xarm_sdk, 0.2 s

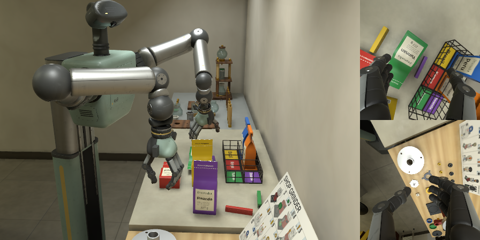R 450 -362 274, 0 0 -100, 100 1 0, 38, tips 0 -29 145, 23 27 146, 0 27 147, -23 27 146. L 392 346 158, -7 36 -93, 73 66 20, 120, tips 0 69 145, 23 -68 147, 0 -68 147, -23 -68 147. Base. Camera 843 -1321 821, -31 89 -32, 95 33 -1
right.set_servo_cartesian([450.2, -361.8, 273.7, -180.0, 0.1, 90.5])
right.set_gripper_position(255)
right.move_thumb(0.0, -28.6, 144.7)
right.move_index(23.0, 27.3, 146.1)
right.move_middle(0.0, 27.0, 146.5)
right.move_ring(-23.0, 26.8, 146.5)
left.set_servo_cartesian([392.2, 346.3, 157.7, 167.9, -17.6, 135.8])
left.set_gripper_position(808)
left.move_thumb(0.0, 69.2, 145.2)
left.move_index(23.0, -68.4, 147.1)
left.move_middle(0.0, -68.3, 147.0)
left.move_ring(-23.0, -68.3, 146.8)
base.move(0.0, 0.0, 0.0)

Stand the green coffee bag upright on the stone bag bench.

right.set_servo_cartesian([450.2, -361.9, 273.6, -180.0, 0.0, 90.5])
right.move_thumb(0.0, -28.6, 144.8)
right.move_index(23.0, 27.4, 146.1)
right.move_middle(0.0, 27.2, 146.5)
right.move_ring(-23.0, 27.5, 146.4)
left.set_servo_cartesian([369.1, 333.3, 124.7, 175.7, -23.5, 114.0])
left.set_gripper_position(809)
left.move_thumb(0.0, 69.5, 145.2)
left.move_index(23.0, -68.3, 147.2)
left.move_middle(0.0, -68.2, 147.1)
left.move_ring(-23.0, -68.2, 146.9)
